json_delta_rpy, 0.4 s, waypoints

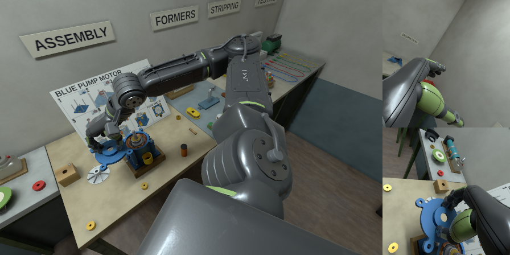R 418 -255 1016, 1 0 -100, 89 45 1, 38, tips 15 23 124, 25 75 125, 7 77 125, -10 43 56, -22 42 51. L 434 336 1411, 95 -26 -16, -30 -91 -29, 96, tips 15 12 123, 21 -106 124, 4 -106 125, -13 -107 122, -28 -104 102. Base. Head -65 45. Camera 56 -73 1428, 30 -64 -71, -90 -43 0

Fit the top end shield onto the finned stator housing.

{"right": {"position": {"x": 3.8, "y": -95.5, "z": 15.3}, "rotation": {"roll": -0.1, "pitch": 0.4, "yaw": -1.7}, "grip": 0.25, "thumb": {"thumb_x": 4.0, "thumb_y": 39.9, "thumb_z": -16.9}, "index": {"index_x": -3.3, "index_y": -21.9, "index_z": -5.9}, "middle": {"middle_x": -0.6, "middle_y": -22.0, "middle_z": -7.1}, "ring": {"ring_x": -0.2, "ring_y": 0.2, "ring_z": -0.2}, "little": {"little_x": 0.4, "little_y": 0.0, "little_z": -0.1}}, "left": {"position": {"x": -1.1, "y": -1.5, "z": 0.9}, "rotation": {"roll": 0.0, "pitch": -0.1, "yaw": 0.1}}, "base": {"forward": -0.1, "left": -0.1, "turn_left": 0.0}}
